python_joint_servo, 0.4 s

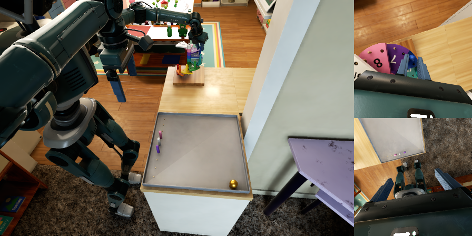R joints 129 38 -93 114 -53 97 -103, 332 -120 469, 0 0 -100, 0 -100 0, 110. L joints 83 62 -94 57 -106 68 60, 540 608 203, 18 32 -93, 86 -50 -1, 22. Torso joints 457. Base. Camera 531 -546 801, -10 67 -74, 99 10 -4
right.servo_j([2.250, 0.669, -1.628, 1.991, -0.934, 1.684, -1.797])
right.gripper.move(0.110)
left.servo_j([1.446, 1.088, -1.642, 1.001, -1.855, 1.185, 1.048])
left.gripper.move(0.022)
torso.move(0.457)
base.move(0.000, 0.000, 0.000)

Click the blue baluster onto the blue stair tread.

left.servo_j([1.440, 1.085, -1.643, 0.995, -1.855, 1.182, 1.056])
left.gripper.move(0.000)
